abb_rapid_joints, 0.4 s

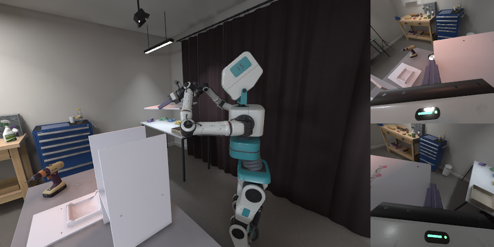R joints 101 48 -59 104 55 -92 -132, 610 -271 583, 86 -8 -50, -7 -100 4, 0. L joints 88 24 -42 101 35 -106 -136, 619 163 581, 87 3 -50, 2 -100 -3, 0. Torso joints 401. Base. Camera 53 1136 703, 35 -91 -22, -93 -35 -3
T_ROB_R: MoveAbsJ [100.9,48.1,-59.4,104.2,55.2,-92.1,-132.0], vmax, fine, tool0;
T_ROB_R: g_MoveTo 0.0;
T_ROB_L: MoveAbsJ [88.1,23.6,-42.1,100.6,35.2,-106.2,-136.5], vmax, fine, tool0;
T_ROB_L: g_MoveTo 0.0;
Set_torso [400.7];
Set_base [0.0,0.0,0.0];

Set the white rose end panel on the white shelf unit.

T_ROB_R: MoveAbsJ [100.5,47.5,-58.5,105.2,56.9,-89.9,-131.6], vmax, fine, tool0;
T_ROB_L: MoveAbsJ [87.7,22.6,-41.3,101.5,36.8,-104.3,-136.1], vmax, fine, tool0;
Set_base [9.6,0.1,2.8];
